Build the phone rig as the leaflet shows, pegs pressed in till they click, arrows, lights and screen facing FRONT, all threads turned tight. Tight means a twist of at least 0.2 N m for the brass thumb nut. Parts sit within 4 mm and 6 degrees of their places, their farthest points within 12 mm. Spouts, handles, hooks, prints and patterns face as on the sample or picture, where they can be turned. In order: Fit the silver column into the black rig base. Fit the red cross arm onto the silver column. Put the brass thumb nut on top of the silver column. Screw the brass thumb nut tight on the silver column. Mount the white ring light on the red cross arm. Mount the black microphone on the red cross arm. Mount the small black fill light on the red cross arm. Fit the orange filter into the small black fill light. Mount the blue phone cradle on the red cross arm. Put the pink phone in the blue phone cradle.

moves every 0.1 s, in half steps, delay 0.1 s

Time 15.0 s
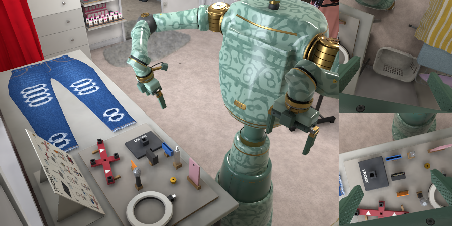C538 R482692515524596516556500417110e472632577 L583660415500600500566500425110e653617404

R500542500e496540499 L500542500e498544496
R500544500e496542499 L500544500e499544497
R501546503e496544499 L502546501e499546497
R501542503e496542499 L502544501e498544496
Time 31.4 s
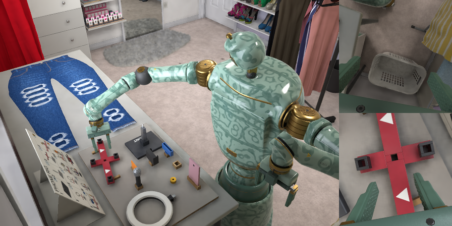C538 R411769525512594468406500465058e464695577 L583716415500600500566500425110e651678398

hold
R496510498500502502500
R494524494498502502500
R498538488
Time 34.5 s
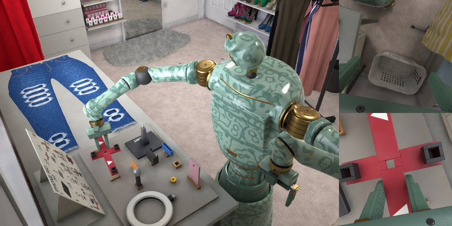C538 R414765523515594470412499452032e464693578 L583716415500600500566500425110e651678398

R530462511500462498500e500480508
R528462511500462498500e500480506
R526462511500462500500e500484508
R528464511500462500500e500486508
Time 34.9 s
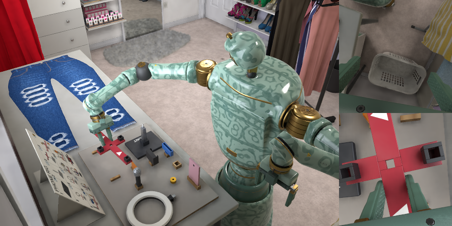C538 R421756526524594476432499426032e464690581 L583716415500600500566500425110e651678398

R528464511500462498500
R528464513500462498500
R526464513500462500500
R526462511500462500500
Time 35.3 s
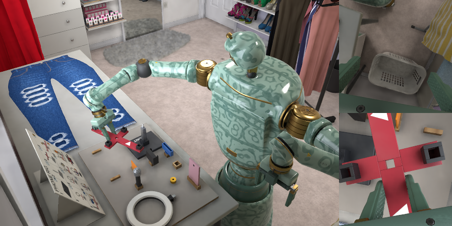C538 R426749528530594483453499412032e464687583 L583716415500600500566500425110e651678398

R526462511500462498500
R528464513500462498500
R528468513500462500500
R531472513500462500500
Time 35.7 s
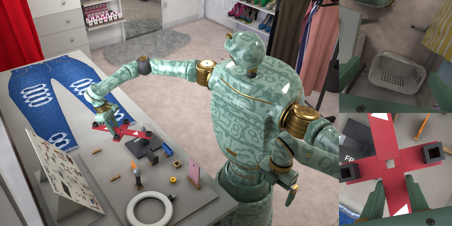C538 R432741531533594494483499401032e465684585 L583716415500600500566500425110e651678398

R531478515502462498500
R533482515502462498500
R537486515500462500500
R537490517500462500500
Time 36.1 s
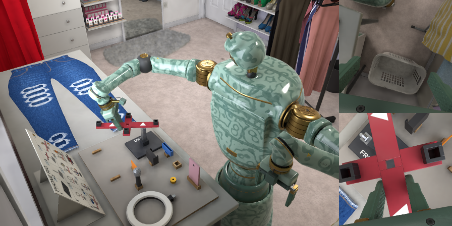C538 R439738533534594503508500400032e466683588 L583716415500600500566500425110e651678398

R539494520500462498500
R541498518500462498500
R541498518500462500500
R539498518502464500500
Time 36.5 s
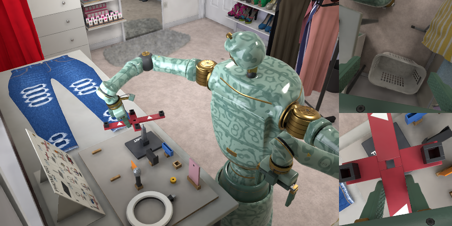C538 R447738537531594512537500407032e468683592 L583716415500600500566500425110e651678398

R537500515502466498500
R533506515500468498500
R524522511500478498500
R514534507500488500500
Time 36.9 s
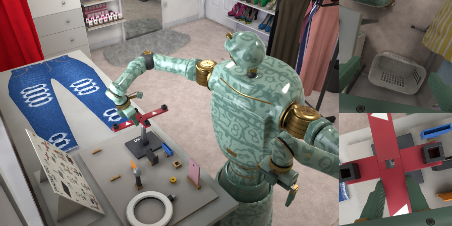C538 R455741540528594520557500418032e469684595 L583716415500600500566500425110e651678398

R506524502
R502508500
hold
hold
R500506500500502498500
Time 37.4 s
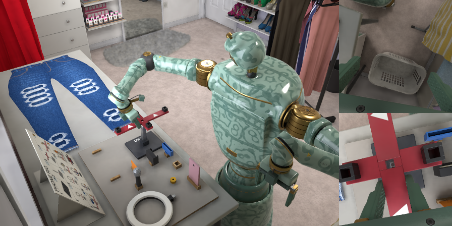C538 R455743540528594520558500419032e469685595 L583716415500600500566500425110e651678398

R500512498500502496500
R502516498
R502518500
R500518500
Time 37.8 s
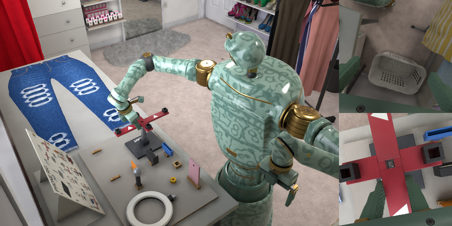C538 R455746540529593520558499418032e469686594 L583716415500600500566500425110e651678398

R500518500
R500516500
R502516500
hold
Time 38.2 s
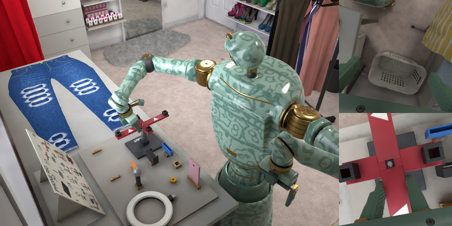C538 R455751540529594520558499418032e469687594 L583716415500600500566500425110e651678398

R500502500
R500498500500502500500
hold
hold
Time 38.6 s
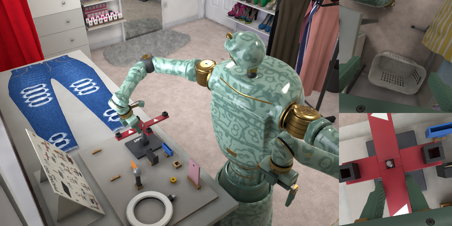C538 R455751540529594520557499418032e469687594 L583716415500600500566500425110e651678398

R502504500
R502508500
R500506500
hold
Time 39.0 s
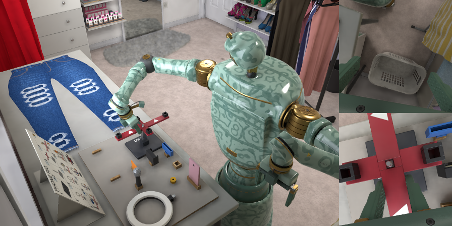C538 R455752540529593520557499418032e468688593 L583716415500600500566500425110e651678398

hold
hold
R502502500
R502504500
hold
hold
R500498500500500500500
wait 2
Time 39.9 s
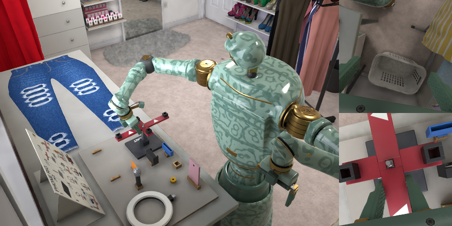C538 R455752540529593520557500418032e468688593 L583716415500600500566500425110e651678398

hold
R500500500500500500516
hold
hold
hold
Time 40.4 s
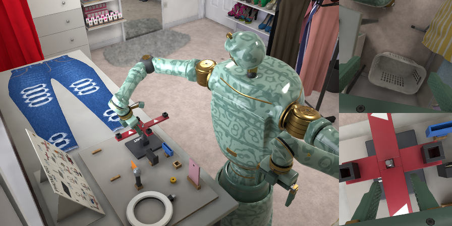C538 R455752540529593520557500418048e468688593 L583716415500600500566500425110e651678398

hold
hold
hold
hold
R502468502
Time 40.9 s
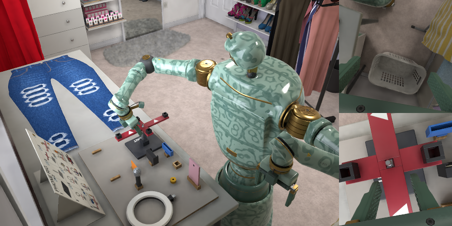C538 R455752540529593520557500418048e468688593 L583716415500600500566500425110e651678398

R504438498
R513426486498494504500
R525434469496488504500
R542458446494480506500
